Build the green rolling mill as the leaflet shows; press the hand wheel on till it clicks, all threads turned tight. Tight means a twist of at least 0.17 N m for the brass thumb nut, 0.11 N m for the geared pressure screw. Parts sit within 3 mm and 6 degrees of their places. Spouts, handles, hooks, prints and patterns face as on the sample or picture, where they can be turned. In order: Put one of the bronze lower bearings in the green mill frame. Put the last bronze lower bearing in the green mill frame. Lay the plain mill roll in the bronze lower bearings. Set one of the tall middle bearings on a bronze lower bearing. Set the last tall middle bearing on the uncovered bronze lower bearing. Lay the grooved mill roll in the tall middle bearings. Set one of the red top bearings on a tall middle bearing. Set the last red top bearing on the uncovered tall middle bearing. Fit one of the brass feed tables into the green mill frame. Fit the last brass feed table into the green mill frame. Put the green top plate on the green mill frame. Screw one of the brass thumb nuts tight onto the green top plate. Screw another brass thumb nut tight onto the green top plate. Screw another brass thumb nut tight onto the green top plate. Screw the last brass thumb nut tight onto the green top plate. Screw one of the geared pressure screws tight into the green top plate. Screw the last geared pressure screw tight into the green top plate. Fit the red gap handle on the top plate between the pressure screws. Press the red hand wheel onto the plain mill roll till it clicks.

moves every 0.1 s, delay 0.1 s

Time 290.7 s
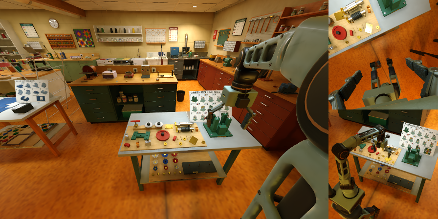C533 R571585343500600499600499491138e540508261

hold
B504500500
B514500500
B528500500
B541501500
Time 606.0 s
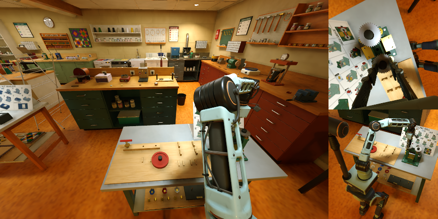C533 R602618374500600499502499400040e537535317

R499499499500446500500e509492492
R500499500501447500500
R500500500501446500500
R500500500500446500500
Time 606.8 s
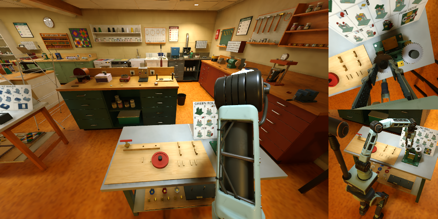C533 R602618374500600499600500508040e546529310

R500499500501447500500
R499500500501447501500
R500500500500446500500e508498496
R500500500500448500500
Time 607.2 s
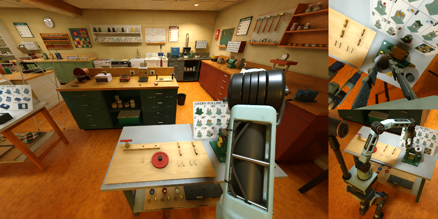C533 R602618374499600499562501578040e551527306

R499500500500448500500
R500499500501453500500
R500500500501461500500
R500500500500471500500
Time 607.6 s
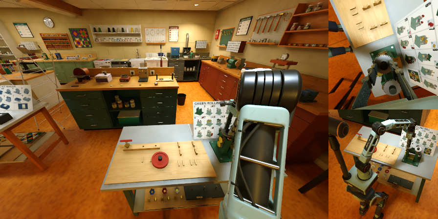C533 R602618374500600499493501600040e554526304

R500500500500481500481
R500500500500490500500
hold
hold
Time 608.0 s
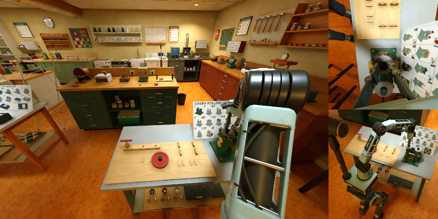C533 R602618374500600499469501595027e556526303

R500500500500514500500
R500500500500529500500e493502505
R501500500500541500500
R501500499499549500500
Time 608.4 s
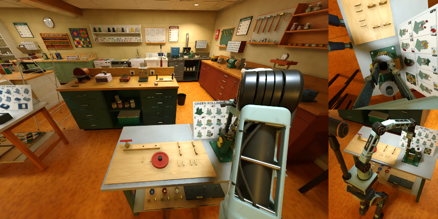C533 R602618374500600499490501599027e555526304

R501500499499552500500
R501500498499554500500
R500500498499553500500e488504508
R500500497499553500500
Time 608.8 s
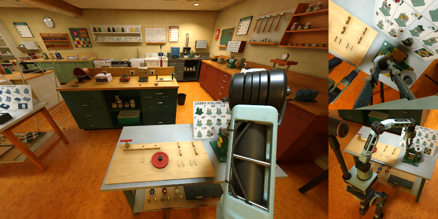C533 R602617375499600500570500571027e551527305

R500500497498553500500
R500501497498554501500
R499501496498553501500
R499501496499553501500e488506509
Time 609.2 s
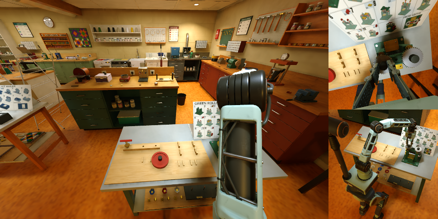C533 R602617375500600500600500499027e547529309

R498501496499554501500
R498501497498554501500
R497501497498554501500
R497501497498554501500
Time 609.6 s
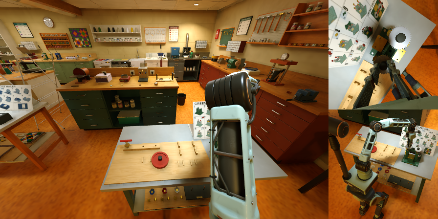C533 R602618375500600501575500434027e542531312

R497501497498554501500
R496501498499553501500e488511511
R496501498499553501500e487512512
R496501499498552501500
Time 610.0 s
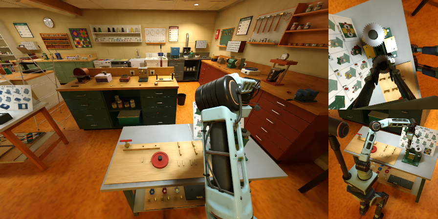C533 R603617374500600500503500400027e537535316

R496501499498554501500
R497501500499552501500
R497501500499547501500
R497501500499539501500e493511508
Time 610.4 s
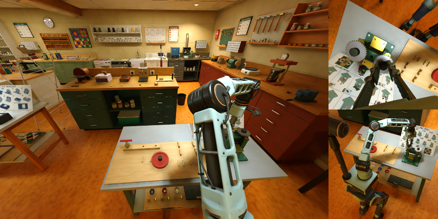C533 R603618374500600500424500435027e534539320

R497501501499528501500
R498501501500519501513
R498501501500510501500
hold
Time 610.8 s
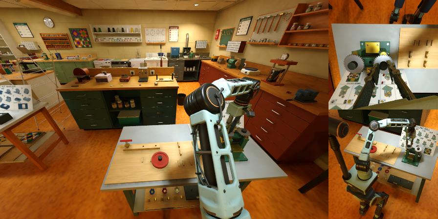C533 R602617374500600499406500467027e531542322

hold
R501500500500497500500
R500500500500486500500
R500500500500473500500
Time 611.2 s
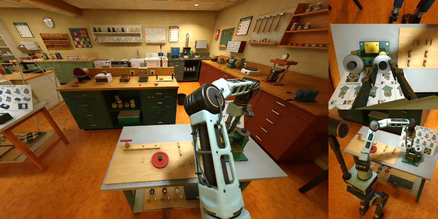C533 R602618374499600499406499465040e532543322

R500500500501460500500
R500500500501451500500e506490493
R500499499500447500500
R500500500500447500500
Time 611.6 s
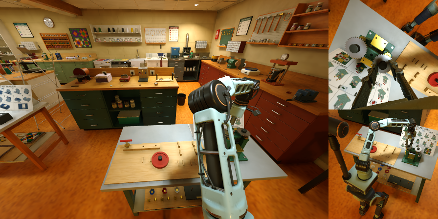C533 R602618374499600500437499422040e534539320

R500500500501447500500
R500500500501447500500
R499500500500447500500e508493493
R500500500500446500500
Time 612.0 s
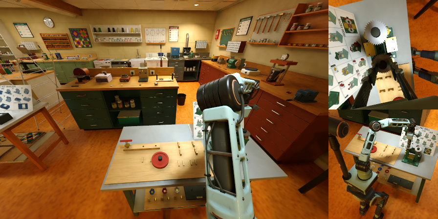C533 R602618374499600500513500401040e538534315

R500499500501447500500
R500499500501446500500
R500500500500446500500
R500500500500447500500e508496494
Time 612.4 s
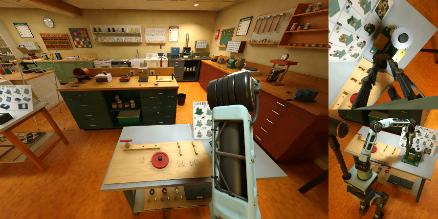C533 R602618374499600499586500450040e543531312

R500500500500446500500
R499500500500447500500
R500500500501447500500
R500499500501448500500
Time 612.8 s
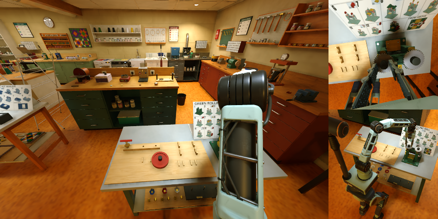C533 R602618374500600499598501519040e547529309

R500500500500448500500
R500500500500446500500e508498495
R500500500501446500500
R500500500501448500500
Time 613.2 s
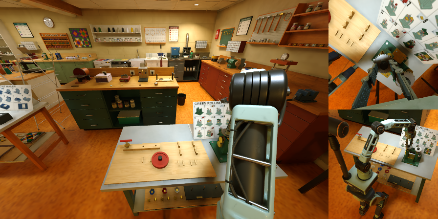C533 R602618374500600499545501589040e551527306

R500500500500453500500
R500500500500462500500
R500499500500472500500
R500499500500481500481
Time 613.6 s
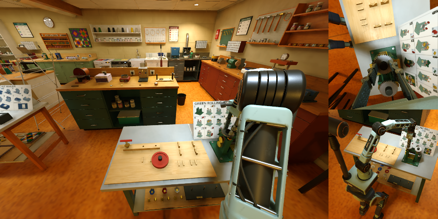C533 R602618374500600499487501599040e555526303

R499500500500490500500
hold
hold
R501500500
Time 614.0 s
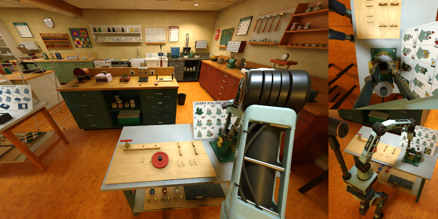C533 R602618374500600499468501595027e556526303

hold
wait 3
R501500500500513500490
R501500500500528500500e493501504
R501500500500540500500
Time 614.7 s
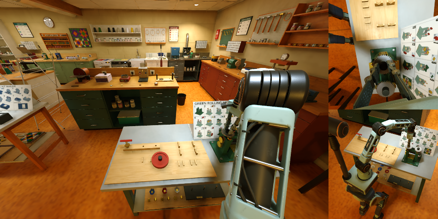C533 R602618374500600499482501598027e556526303

R501500499500548500500
R501500499499552500500
R501500498499552500500
R501500498499554500500e488504508
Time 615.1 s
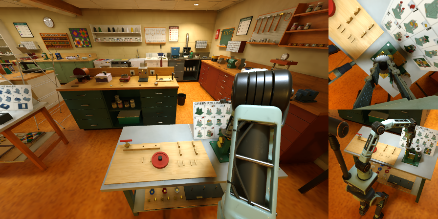C533 R602618375499600500541501591027e553527305

R500500497499553500500
R500500497498552500500
R500500496498552500500
R499500496498553501500
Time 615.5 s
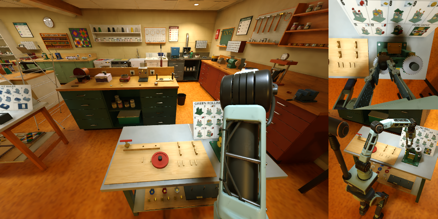C533 R602618375500600500597500525027e548528308

R499501496498553501500e489507509
R498501496498553501500e488507510
R498501496498552501500e489507509
R497501496499552501500e490508509
